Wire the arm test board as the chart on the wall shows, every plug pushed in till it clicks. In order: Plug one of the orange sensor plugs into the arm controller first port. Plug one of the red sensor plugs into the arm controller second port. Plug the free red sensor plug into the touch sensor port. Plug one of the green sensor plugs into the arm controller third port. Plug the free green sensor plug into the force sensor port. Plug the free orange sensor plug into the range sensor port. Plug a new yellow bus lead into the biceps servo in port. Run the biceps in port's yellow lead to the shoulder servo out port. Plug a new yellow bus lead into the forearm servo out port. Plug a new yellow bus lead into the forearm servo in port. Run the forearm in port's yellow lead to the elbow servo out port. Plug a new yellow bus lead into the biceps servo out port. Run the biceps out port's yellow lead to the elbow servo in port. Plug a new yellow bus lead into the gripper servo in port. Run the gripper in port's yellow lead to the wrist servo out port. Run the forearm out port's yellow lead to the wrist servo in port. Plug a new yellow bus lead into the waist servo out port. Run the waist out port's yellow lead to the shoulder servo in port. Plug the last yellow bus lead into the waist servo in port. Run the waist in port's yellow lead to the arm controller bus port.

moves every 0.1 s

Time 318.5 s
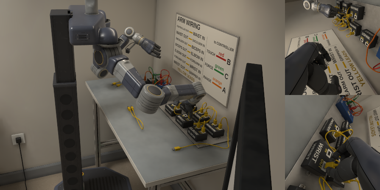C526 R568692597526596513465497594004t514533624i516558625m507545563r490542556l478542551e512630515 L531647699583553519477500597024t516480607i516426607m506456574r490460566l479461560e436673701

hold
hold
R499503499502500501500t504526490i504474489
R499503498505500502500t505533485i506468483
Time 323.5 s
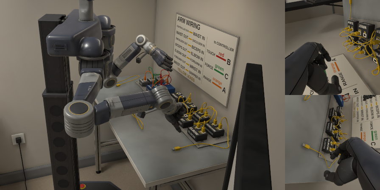C526 R544663520550587502497500600019t515523624i515571625m506543574r490540566l479539559e457619455 L546647644585553503496500600024t516480607i516426607m506456574r490460566l479461560e453673665

hold
hold
hold
hold
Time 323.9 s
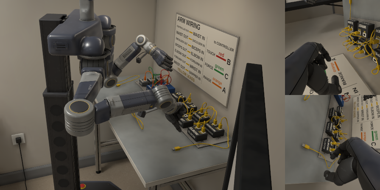C526 R544663520550587502497500600019t515523624i515571625m506543574r490540566l479539559e456619455 L546647644585553503497500600024t516480607i516426607m506456574r490460566l479461560e453673665

hold
hold
hold
Li500500501
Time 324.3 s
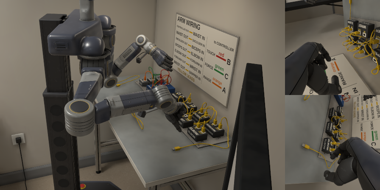C526 R544663521549587502497500600019t515523624i515571625m506543574r490540566l479539559e456619455 L546647645585553503496500600024t516480607i516426607m506456574r490460566l479461560e453673665

Lt501502505i499496507
Lt501510513i498486515
Lt502522516i499475515
Lt497528511i500477509
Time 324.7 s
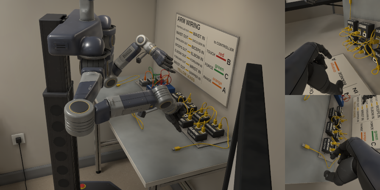C526 R544663520550587502497500600019t515523624i515571625m506543574r490540566l479539559e456619455 L546647644585553503496500600050t518495622i514405624m506456574r490460566l479461560e453673665

Lt499521504
Lt498511499i501493499
Lt499504499
hold
hold
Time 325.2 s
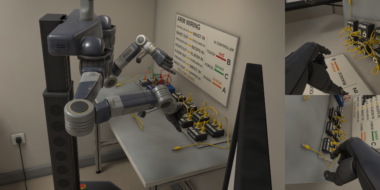C526 R544663520550587502497500600019t515523624i515571625m506543574r490540566l479539559e456619455 L546647644585553503496500600072t515512623i516395624m506456574r490460566l479461560e453673665

R500493501500500496500 L500499495500499507500t500491501i499504501
R501486502500500492500 L501499488499497514500t500488502i499511502
R502482504501500488500 L503502477498496519500t500487501i500511501
R504481506501500486500 L504505467498495522500t500488500i500513500
